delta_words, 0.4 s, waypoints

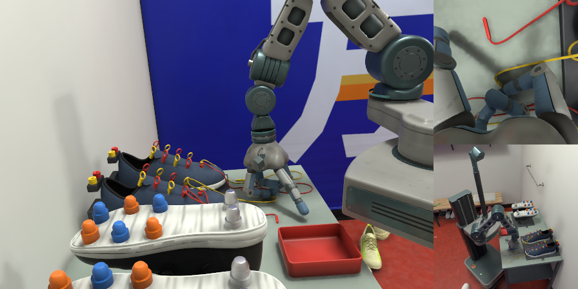R 108 439 754, 7 99 -11, -49 13 86, 82, tips 0 -124 137, 8 0 129, 0 -23 98, -7 0 129. Base. Camera 433, -2 34 94, 100 7 0

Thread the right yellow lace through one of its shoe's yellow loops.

R down 2 away 1 tipaway 0 close 1t500498499i494500494m500500500r506500494 B500500500
